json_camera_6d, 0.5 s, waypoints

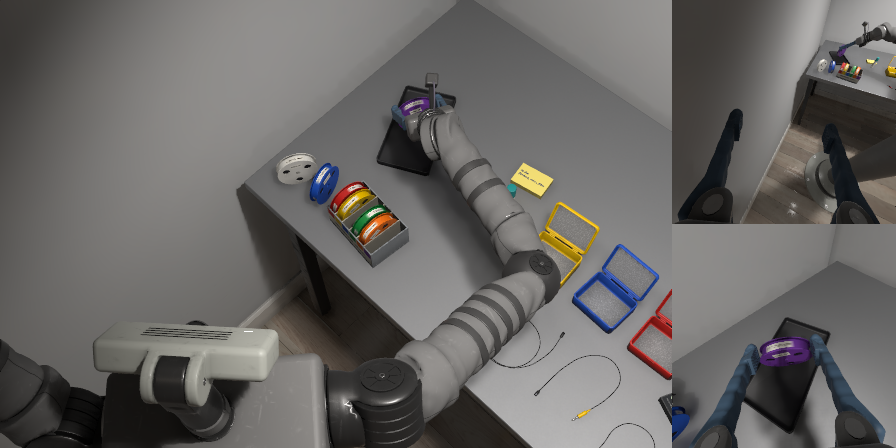R 179 -254 1806, -10 -35 93, 97 -25 1, 81. L -673 249 1354, 40 -47 79, 89 40 -21, 124. Camera 1594, -11 -47 -88
{"right": {"position": [0.179, -0.254, 1.806], "rotation": [-0.232, -0.902, -0.365, 0.967, -0.253, 0.011], "gripper": 0.081}, "left": {"position": [-0.673, 0.249, 1.354], "rotation": [0.223, -0.787, -0.575, 0.891, 0.404, -0.208], "gripper": 0.124}}

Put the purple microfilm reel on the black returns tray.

{"right": {"position": [0.181, -0.243, 1.826], "rotation": [-0.233, -0.901, -0.365, 0.967, -0.254, 0.010], "gripper": 0.074}, "left": {"position": [-0.673, 0.249, 1.354], "rotation": [0.223, -0.787, -0.575, 0.891, 0.404, -0.208], "gripper": 0.124}}
